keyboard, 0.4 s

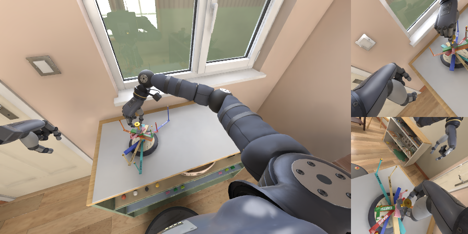R -190 436 376, 0 100 0, -77 0 -64, 11, tips 15 29 124, 15 64 126, 7 45 63, -10 43 56, -22 42 51. L -423 354 216, 0 100 2, 11 2 -99, 20, tips 15 -22 125, 15 -72 126, 6 -43 74, -10 -40 66, -21 -39 60. Base. Head -26 46. Camera 624, 0 72 70, 100 0 0

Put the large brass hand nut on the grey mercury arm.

R> f10 x11
